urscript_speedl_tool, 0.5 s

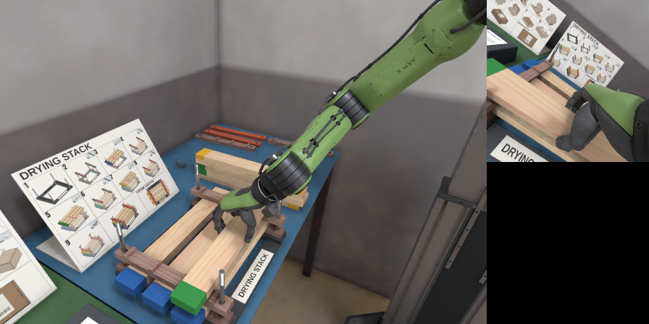R -7 492 521, -2 100 2, -89 -3 45, 52, tips 15 14 124, 24 81 126, 6 81 125, -10 43 55. Base. Camera 609, 1 50 87, 100 -3 0

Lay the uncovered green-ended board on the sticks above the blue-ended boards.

speedl(in_tool([0.003, 0.000, 0.026, 0.03, 0.02, 0.04]), a=5)
rq_move(156)
set_thumb([0.000, 0.000, 0.000])
set_index([0.000, 0.000, 0.000])
set_middle([0.000, 0.000, 0.000])
set_ring([0.000, 0.000, 0.000])
set_base([0.000, 0.000, 0.000])
